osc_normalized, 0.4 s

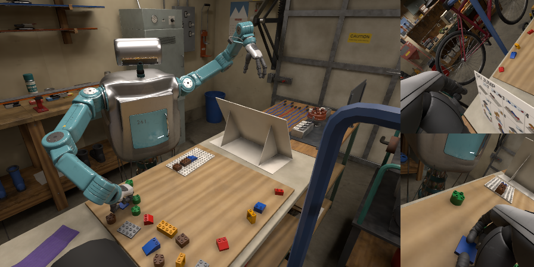R 477 -254 12, -23 -10 -97, -45 89 2, 10, tips 17 28 105, 18 62 106, 6 43 69. L 346 478 408, 1 0 -100, -100 0 -1, 96, tips 15 12 123, 21 -106 124, 4 -106 125. Base. Camera 1198 -352 657, -76 47 -45, 52 85 1

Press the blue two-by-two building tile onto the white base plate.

[0.000, 0.000, 0.000, 0.000, 0.000, 0.000, 1.00, 0.005, 0.040, -0.004, 0.004, -0.032, -0.004, 0.000, -0.001, -0.011, 0.000, 0.000, 0.000, 0.000, 0.000, 0.000, -1.00, 0.000, 0.000, 0.000, 0.000, 0.000, 0.000, 0.000, 0.000, 0.000, 0.000, 0.000, 0.000]
